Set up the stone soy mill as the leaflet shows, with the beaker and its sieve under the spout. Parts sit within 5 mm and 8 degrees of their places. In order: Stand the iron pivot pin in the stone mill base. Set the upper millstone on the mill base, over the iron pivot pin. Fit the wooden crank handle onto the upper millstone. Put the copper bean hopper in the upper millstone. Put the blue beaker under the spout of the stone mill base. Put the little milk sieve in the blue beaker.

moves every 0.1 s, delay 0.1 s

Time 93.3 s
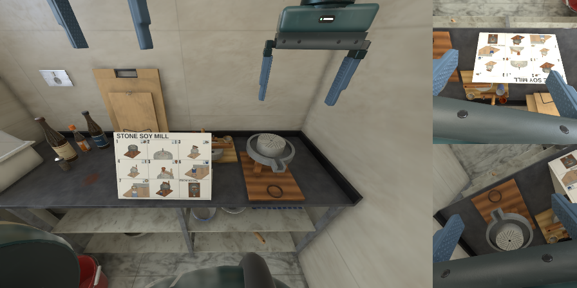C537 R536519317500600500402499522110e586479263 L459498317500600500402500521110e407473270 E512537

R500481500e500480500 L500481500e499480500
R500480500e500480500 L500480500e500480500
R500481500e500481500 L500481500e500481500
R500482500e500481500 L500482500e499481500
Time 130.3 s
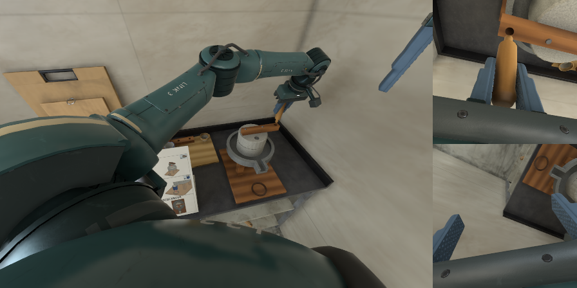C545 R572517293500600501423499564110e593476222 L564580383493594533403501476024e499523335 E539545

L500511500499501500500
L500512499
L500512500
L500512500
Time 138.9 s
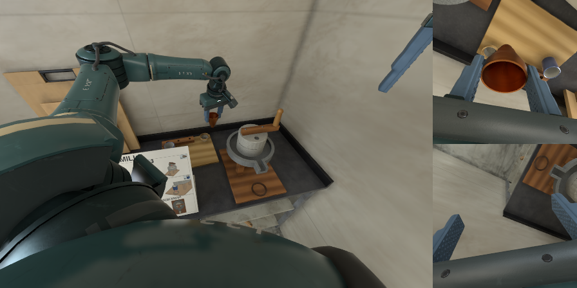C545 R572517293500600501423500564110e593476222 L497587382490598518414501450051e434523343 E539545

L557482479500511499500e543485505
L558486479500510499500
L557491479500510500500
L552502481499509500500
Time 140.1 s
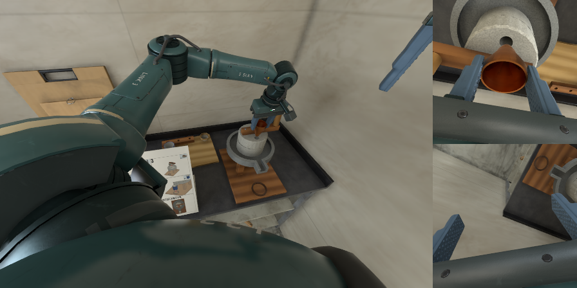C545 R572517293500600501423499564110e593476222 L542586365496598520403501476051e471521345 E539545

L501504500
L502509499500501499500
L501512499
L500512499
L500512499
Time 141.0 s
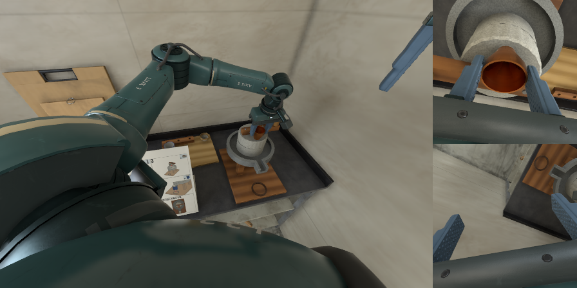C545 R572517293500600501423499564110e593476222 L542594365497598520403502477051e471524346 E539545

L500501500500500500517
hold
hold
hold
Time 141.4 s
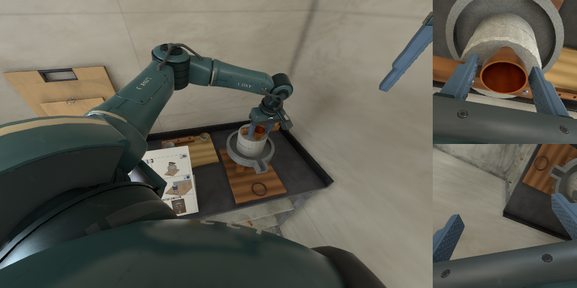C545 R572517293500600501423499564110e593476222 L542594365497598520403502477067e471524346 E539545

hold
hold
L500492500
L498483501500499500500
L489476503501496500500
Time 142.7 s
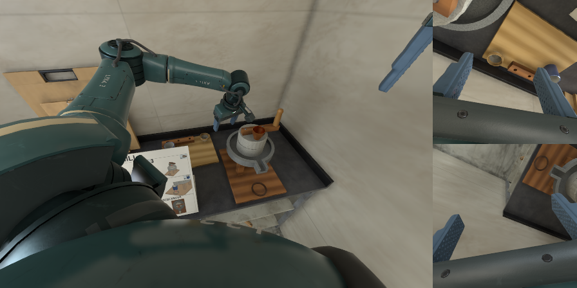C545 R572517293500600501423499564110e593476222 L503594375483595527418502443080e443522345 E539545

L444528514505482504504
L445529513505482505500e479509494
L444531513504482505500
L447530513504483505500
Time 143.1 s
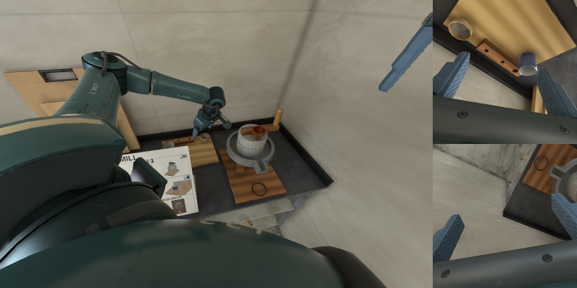C545 R572517293500600501423499564110e593476222 L478606381469591527436501423084e431527343 E539545

L446532512503483505500
Re500500501 L448533512503484505500e489517495
L449533512502485505500
L454532511502487504500
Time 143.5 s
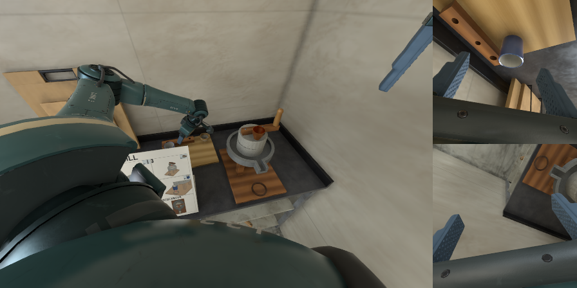C545 R572517293500600501423500564110e593476222 L455621386456587521458501409084e425534340 E539545

L463527509502490504500
L473521506501493503500
L484514504500496501500
L493507502
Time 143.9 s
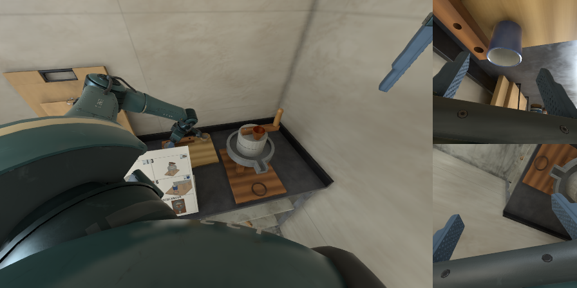C545 R572517293500600501423499564110e593476222 L440631390449584516471501404084e425539340 E539545

L497503500
L499501500501500500500
hold
L501500500
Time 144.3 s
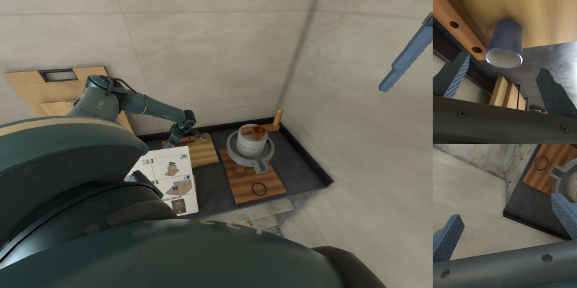C545 R572517293500600501423499564110e593476222 L438633390448584516472501404084e425540340 E539545

hold
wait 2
L497506501499500500497
L493513502499500500492
L488520503
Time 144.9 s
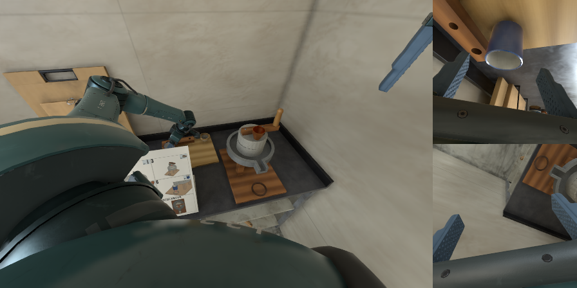C545 R572517293500600501423499564110e593476222 L437635390449584516472501404080e425540340 E539545

L486523505
L486523504
L489519504
L491515503499500500500
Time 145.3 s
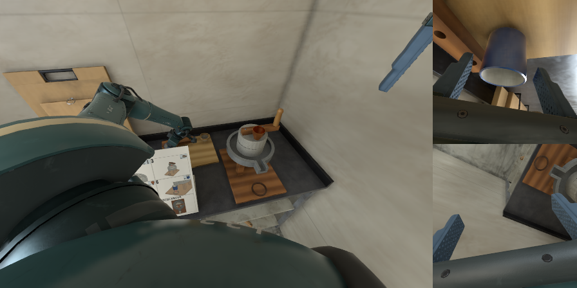C545 R572517293500600501423500564110e593476222 L432644392448584516472501404076e428544341 E539545

L493513502e503510499
L496507501e499508498
Le499501499
hold
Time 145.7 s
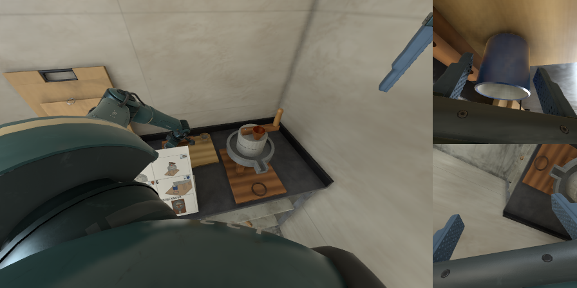C545 R572517293500600501423500564110e593476222 L429648393448584515472500404076e429549340 E539545

L501500500501500500477
hold
hold
hold
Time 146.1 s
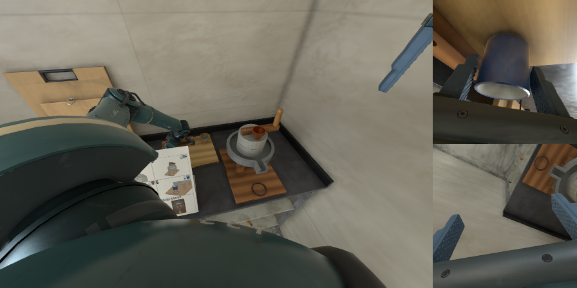C545 R572517293500600501423499564110e593476222 L429649393448584515472500404059e429548340 E539545

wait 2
L500500500500500500497
L500500500500500500497
L500500500500500500497
L500500500500500500497
L500500500500500500497
L500500500500500500497
L500500500500500500497
L500500500500500500497
L500500500500500500497
L500500500500500500497
L500499500500500500497
L500492500500500500497
L503483500500501500497
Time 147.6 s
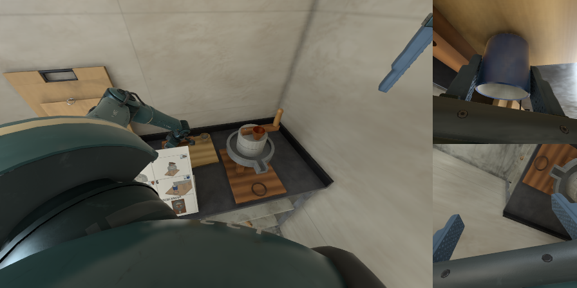C545 R572517293500600501423500564110e593476222 L429648392448584515472500404056e429548340 E539545

L515474498500504500500
L529468495500507500497
L540470493500509500497
L547475491500511501497
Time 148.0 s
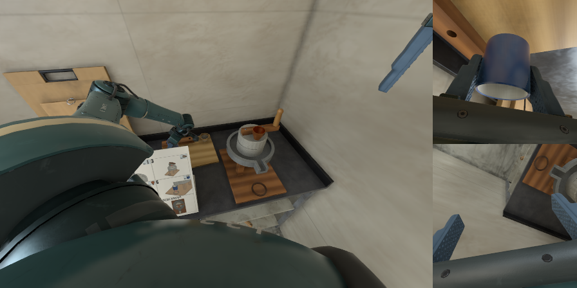C545 R572517293500600501423500564110e593476222 L438637391450584519465500406056e425543340 E539545

L552482489500513501497
L554485488500514500500
L553488485500515500500
L551490482500515500500
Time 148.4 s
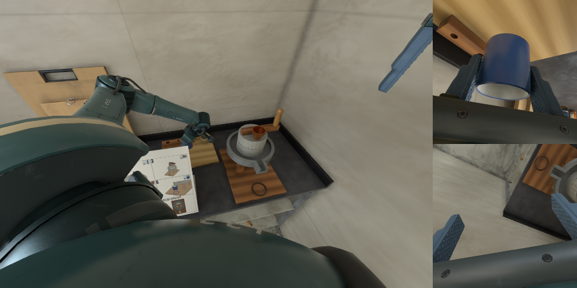C545 R572517293500600501423500564110e593476222 L460629386454584529447500415056e430540342 E539545

L550493476500516500500
L547496472500516500500e521498506
L542500466500517500500e523498506
L539504460500518500500
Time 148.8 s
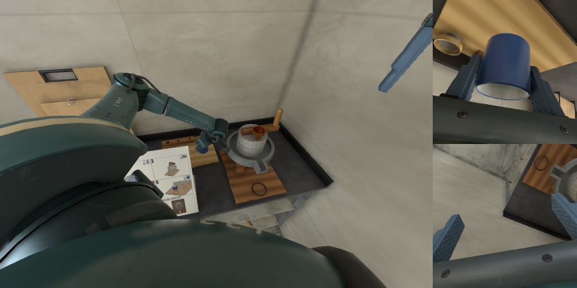C545 R572517293500600501423500564110e593476222 L482626375463584539428500431056e439540345 E539545

L532510458500518500497
L528514456500518500500
L528516456500517500497
L531516456500517500500
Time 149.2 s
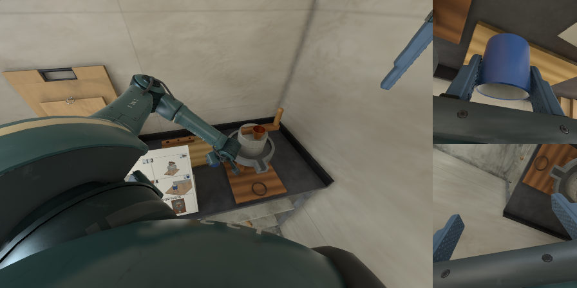C545 R572516293500600501423500564110e593476222 L496630356475584549411500453056e449542346 E539545

L534515458500517500500
L538514461500517500500
L544512465500517500500
L548509470500517500500
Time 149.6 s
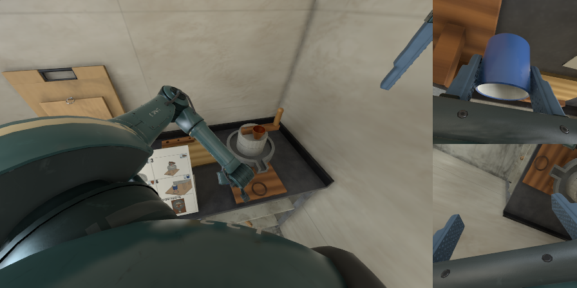C545 R572517293500600501423500564110e593476222 L512637339488583554403500478056e465549345 E539545

L551507477500517500500
L554506484500515499500
L552506496500512499500
L547505506499509500500
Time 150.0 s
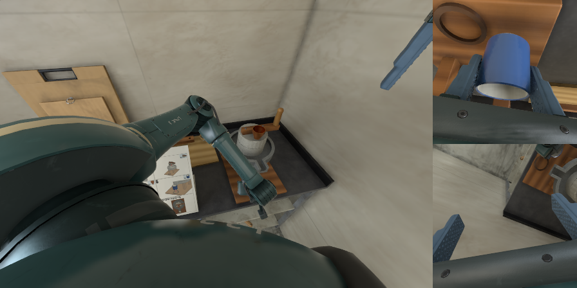C545 R572517293500600501423500564110e593476222 L535640330501583555400500501056e483554340 E539545

L534503511499505500500
L521502512500502500500
L511501509
L504500504
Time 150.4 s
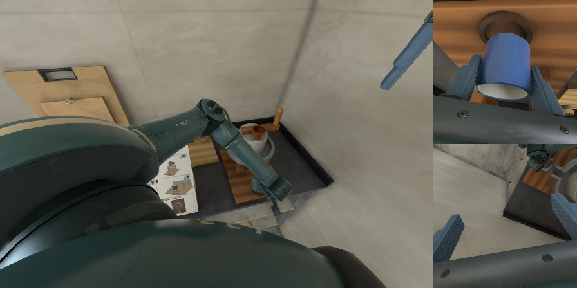C545 R572517293500600501423500564110e593476222 L548641335504584555400500508056e491554336 E539545

L501500501
hold
hold
L500504500
L501507499
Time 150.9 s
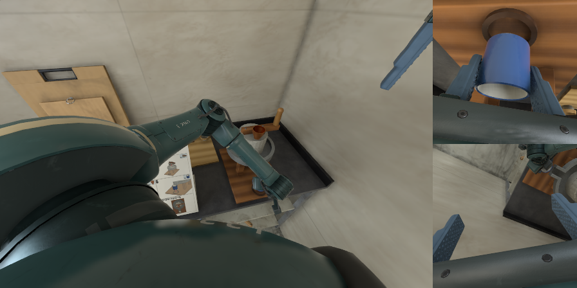C545 R572517293500600501423500564110e593476222 L549642335504584555400500508056e492554336 E539545

L501509499499501500500
L501509499
L500509500
L500507499
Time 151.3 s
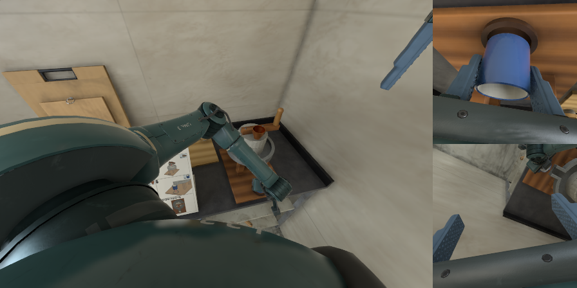C545 R572517293500600501423499564110e593476222 L549645335504584554400500508056e492557335 E539545

L500504500
hold
hold
L499500500500499500520
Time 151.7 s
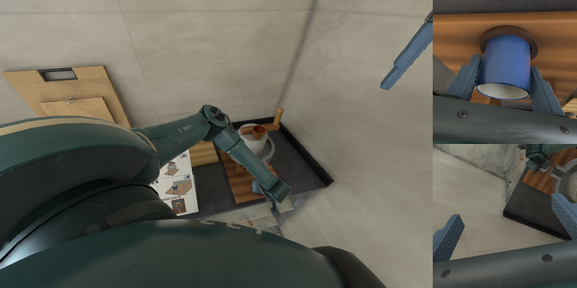C545 R572517293500600501423499564110e593476222 L549647335505584554400500508056e493558335 E539545

hold
L500500500500500500500
hold
hold
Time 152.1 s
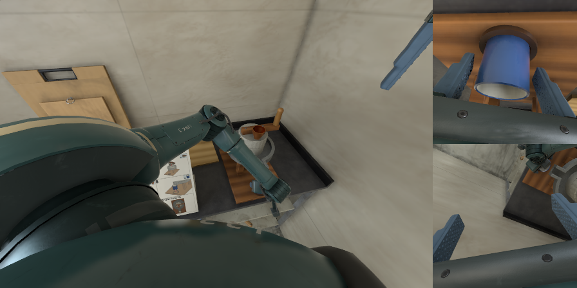C545 R572517293500600501423499564110e593476222 L549647335504584554400500508076e493558334 E539545

hold
L500494496
L499486492
L497478487
L493471484
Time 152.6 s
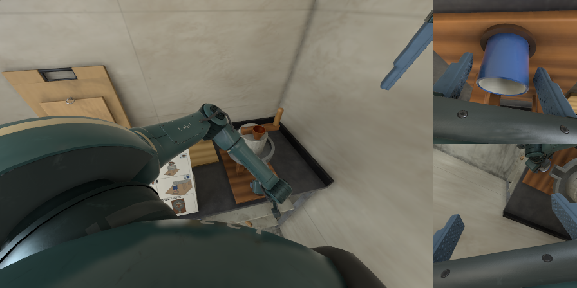C545 R572517293500600501423499564110e593476222 L549645333504584554400500508076e493556335 E539545

L482465486500498500500
L470462490500497500500
L461465498500496500500
L457468506500496500503
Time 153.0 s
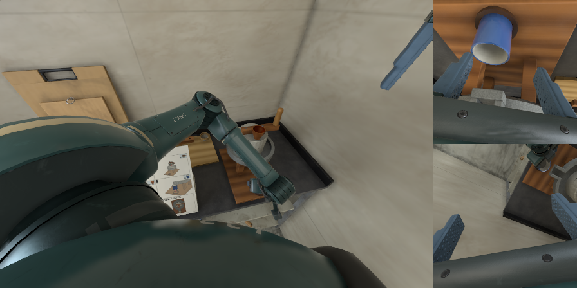C545 R572517293500600501423499564110e593476222 L541630327504584554400501506076e488548340 E539545

L456473516500496500500
L456477524500495501500
L458481532500495501500
L463486537501496500500e449479505
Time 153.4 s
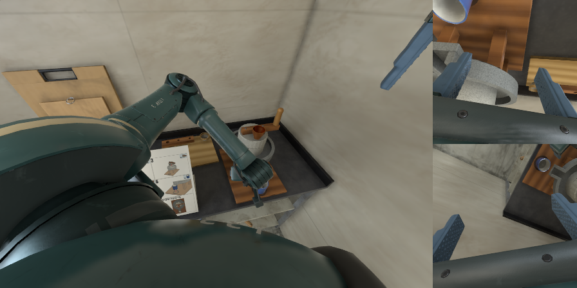C545 R572517293500600501423499564110e593476222 L522617333501584554400501500079e470539346 E539545

L466490542501496500500e450482501
L468493545500496501504
L470495546500496501500
L472496546500496500500
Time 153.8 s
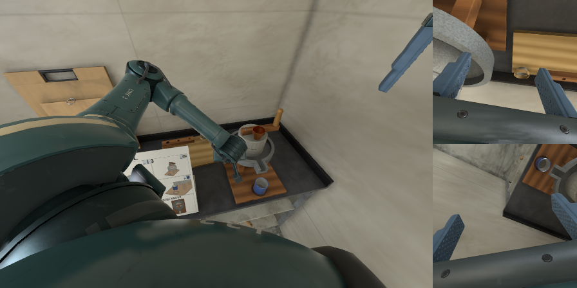C545 R572517293500600501423499564110e593476222 L507613351497584554400501494083e447533347 E539545

L473501547500495500500
L475505547500495500500
L477510548500495500500
L479514548500495500500
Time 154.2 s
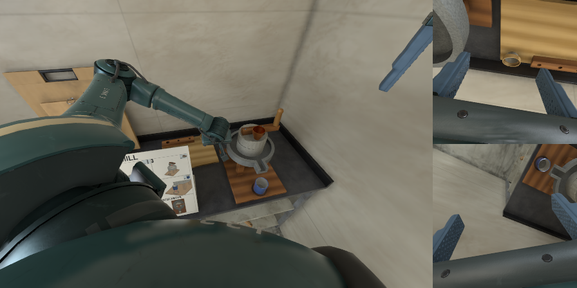C545 R572517293500600501423499564110e593476222 L495613371494584554401501487083e433532343 E539545

L481518547501496500500e502503501
Re500499499 L484521547501496500500e506508502
L486525545500497500500e510515503
L487529543500497500500e515518504
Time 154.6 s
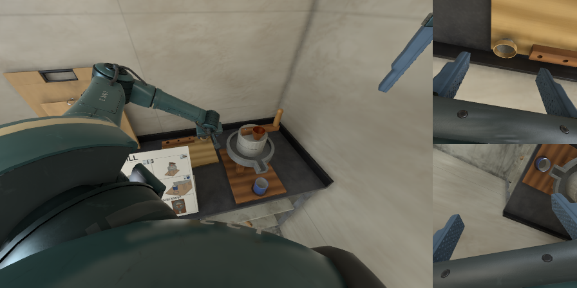C545 R572517293500600501423499564110e593476222 L486621392490584554402501480083e432534343 E539545

L490530538
L493530532500499499500
L496524522
L499517513
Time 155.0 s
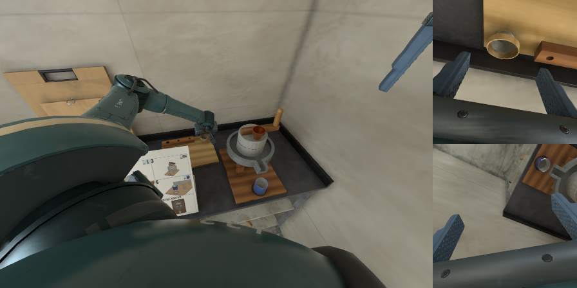C545 R572517293500600501423499564110e593476222 L481634409488584553403501477083e440542345 E539545

L500510507
L500505502
L500502500
hold
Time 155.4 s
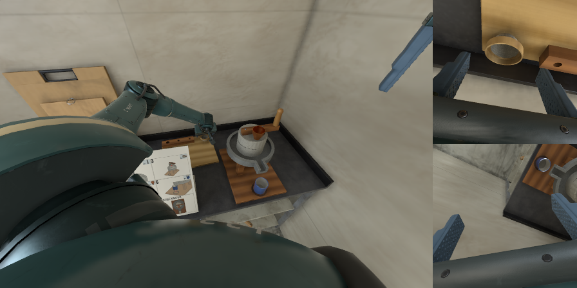C545 R572517293500600501423499564110e593476222 L480639413489584553403501477083e443545345 E539545

hold
L500504503
L500508506500499501494
L499514509
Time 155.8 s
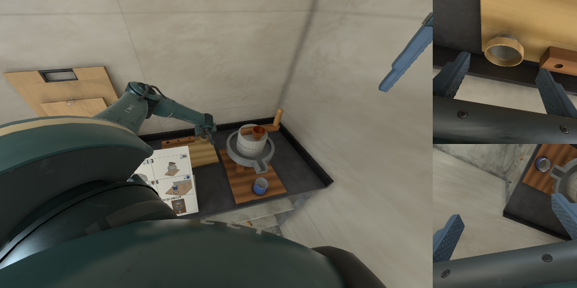C545 R572517293500600501423499564110e593476222 L480640414488584553403501477083e444546345 E539545

L499518511
L498517511
L498515510
L498512508
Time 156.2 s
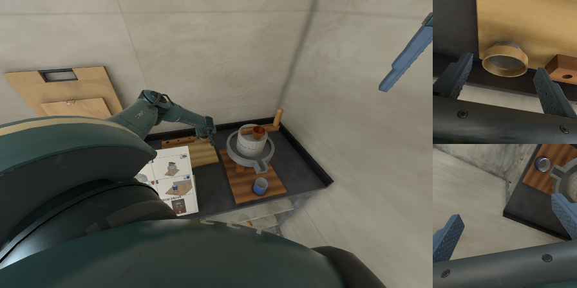C545 R572517293500600501423500564110e593476222 L479647419487584553403500476077e450552345 E539545

L499510505
L500505503
hold
hold
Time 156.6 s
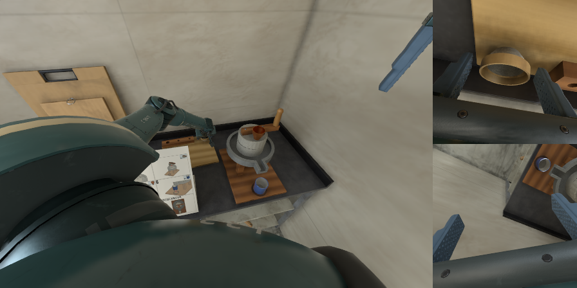C545 R572517293500600501423500564110e593476222 L479650421487584553403500476077e454556344 E539545

L500500500500500500478
hold
hold
hold
hold
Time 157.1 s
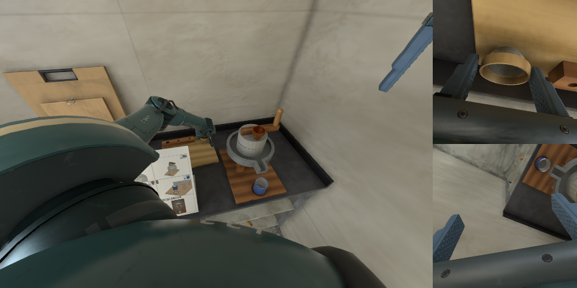C545 R572517293500600501423499564110e593476222 L479650421487584553403501476059e454556344 E539545

hold
L500500500500500500496
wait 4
L500493500
L501484498
L504473489
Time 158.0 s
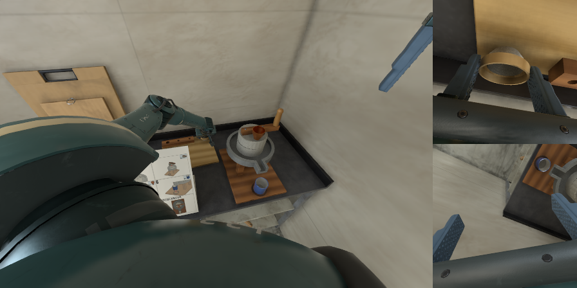C545 R572517293500600501423500564110e593476222 L479648421488584553403501476059e453555344 E539545

L507466479500501500500
L511464469
L513468462500501500500
L514472457
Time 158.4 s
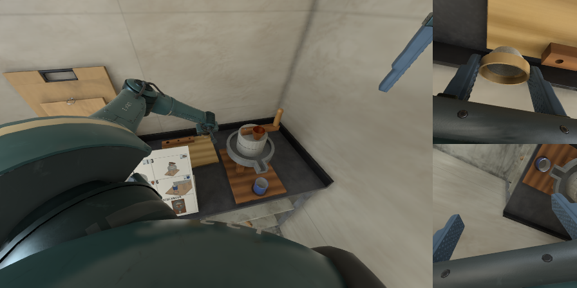C545 R572517293500600501423499564110e593476222 L483634410488584553403501478059e443544345 E539545

L514476454500501501500e486483498
L514479453500502501500
L514482452
L513487450499501500500
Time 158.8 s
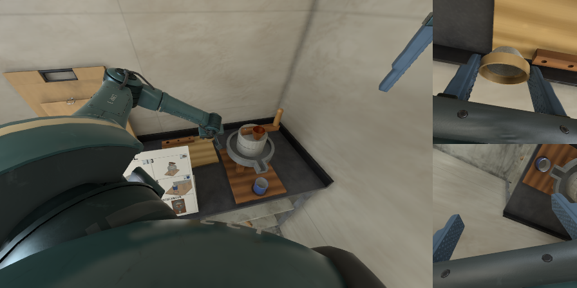C545 R572517293500600501423499564110e593476222 L489624390489583554402501480059e435537344 E539545

L513492449500502500500
L512498448500502500500
L511504449500502500500
L514511449500502500500
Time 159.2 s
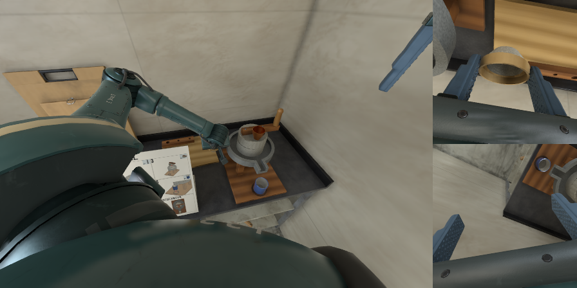C545 R572517293500600501423500564110e593476222 L495621368491584554402501482059e435536344 E539545

L517515452499502500500e530512506
L522516455499503500500e538514505
L527515457500503500500
L533514460500503500500
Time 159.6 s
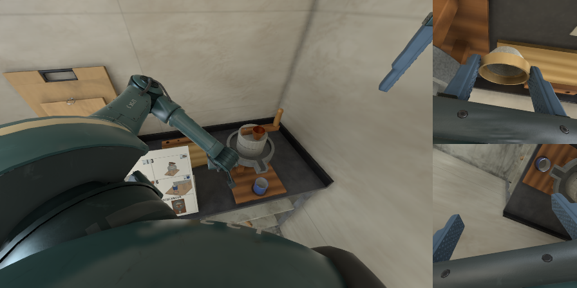C545 R572517293500600501423500564110e593476222 L503627347493584554401500486059e447542346 E539545

L538512463500503500500
L542509469500504500500
L545506473499504500500
L549503480499504500500
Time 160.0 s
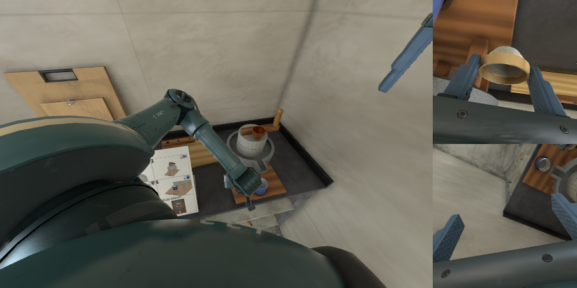C545 R572517293500600501423500564110e593476222 L521632332495584555400500491059e469551345 E539545

L550501489500505500500
L548500500500504500500
L542500509500503499500
L529500512500502499500
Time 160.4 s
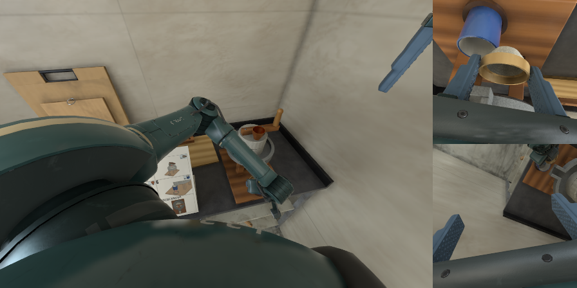C545 R572517293500600501423500564110e593476222 L541633329498584555400500497059e487554339 E539545

L518501511
L509501507
L504500503
L501500502
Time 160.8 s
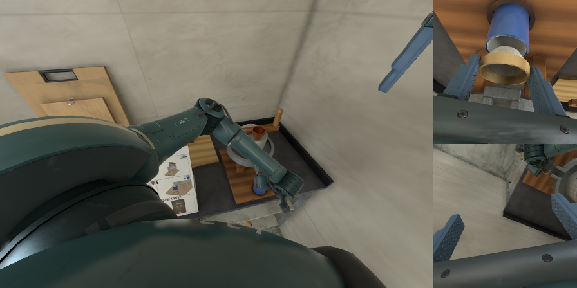C545 R572517293500600501423500564110e593476222 L549633333499584554400500498059e491554337 E539545

L500500501
hold
hold
L499504499
L499508499
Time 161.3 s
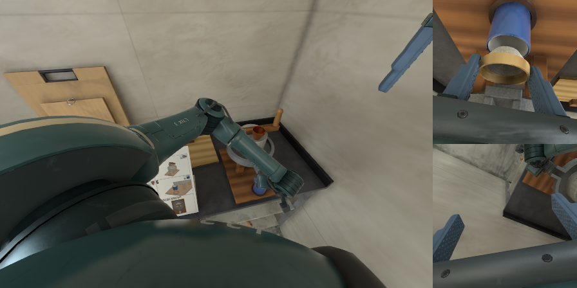C545 R572517293500600501423499564110e593476222 L549633333499584555400500498059e491554337 E539545

L500510499
L500510499
L500511499
L500510500
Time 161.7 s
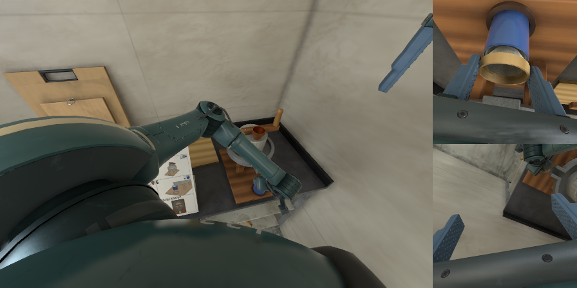C545 R572517293500600501423499564110e593476222 L549637333499584555400500498059e492556336 E539545

L501506500
hold
hold
hold
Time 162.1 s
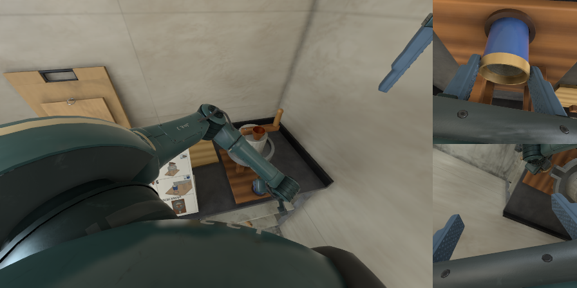C545 R572517293500600501423499564110e593476222 L549640333499584555400500498059e492557335 E539545

L500500500499500500518
hold
L500500501500500500500
hold
